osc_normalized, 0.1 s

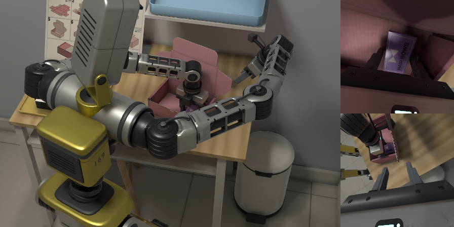R 572 -207 205, -8 58 -81, 100 0 -10, 45. L 485 -59 16, 0 0 -100, 1 -100 0, 68. Base. Camera -767 -771 1457, 59 38 -71, 53 -85 -1

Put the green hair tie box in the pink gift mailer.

[0.000, 0.000, 0.000, 0.000, 0.000, 0.000, 0.17, 0.001, 0.000, 0.086, 0.000, 0.000, 0.000, -0.23, 0.000, 0.000, 0.000]
